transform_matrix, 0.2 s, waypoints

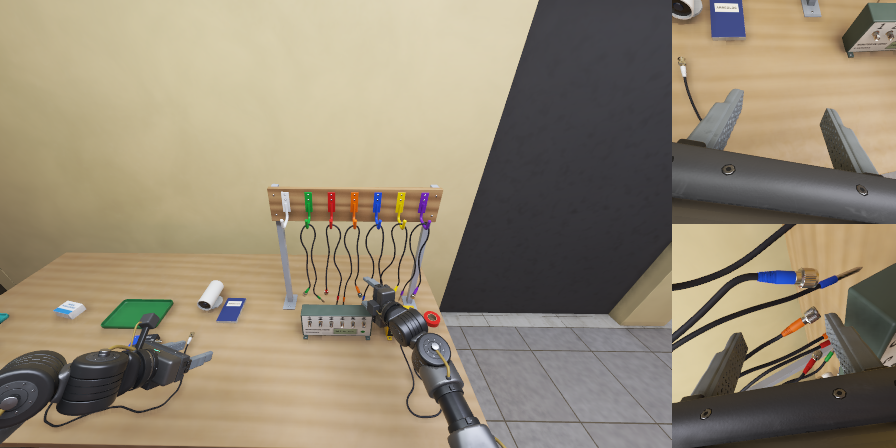R 720 -102 170, 86 40 -31, -35 3 -94, 75. L 492 348 209, 67 -23 -71, -33 -95 0, 75. Base. Head 0 31. Camera 140 0 787, 85 0 -52, 0 -100 0
right matrix: 0.364 -0.349 0.864 0.720 -0.917 0.030 0.398 -0.102 -0.165 -0.937 -0.309 0.170; gripper: 0.075
left matrix: 0.667 -0.327 0.669 0.492 -0.229 -0.945 -0.233 0.348 0.709 0.002 -0.705 0.209; gripper: 0.075
base: 0.000 0.000 0.000
head: -0.001 0.549

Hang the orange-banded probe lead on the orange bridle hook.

right matrix: 0.397 -0.340 0.852 0.706 -0.912 -0.039 0.409 -0.117 -0.106 -0.939 -0.326 0.175
left matrix: 0.667 -0.327 0.669 0.492 -0.229 -0.945 -0.233 0.348 0.709 0.002 -0.706 0.209
head: -0.004 0.551
